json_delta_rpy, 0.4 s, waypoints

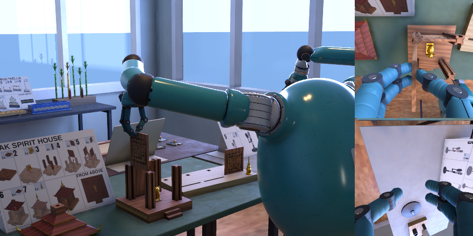R 393 -413 325, 34 -16 -93, 94 4 34, 35, tips 0 -26 146, 12 26 146, -12 25 146. L 473 365 293, -7 5 -100, -1 -100 -5, 1, tips 0 10 145, 12 -9 146, -12 -8 147. Camera -867 1232 638, 77 -61 -18, -62 -78 -1

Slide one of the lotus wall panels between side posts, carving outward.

{"right": {"position": {"x": 0.0, "y": -0.1, "z": 0.0}, "grip": 0.28, "thumb": {"thumb_x": 0.0, "thumb_y": -0.9, "thumb_z": 0.0}, "index": {"index_x": 0.0, "index_y": 1.0, "index_z": -0.1}, "middle": {"middle_x": 0.0, "middle_y": -0.5, "middle_z": -0.1}}, "left": {"position": {"x": -1.3, "y": 1.0, "z": -72.5}, "rotation": {"roll": -0.3, "pitch": -0.5, "yaw": -0.3}, "grip": 0.00, "thumb": {"thumb_x": 0.0, "thumb_y": -14.0, "thumb_z": -6.0}, "index": {"index_x": 0.0, "index_y": 10.9, "index_z": -4.7}, "middle": {"middle_x": 0.0, "middle_y": 16.0, "middle_z": -8.0}}}
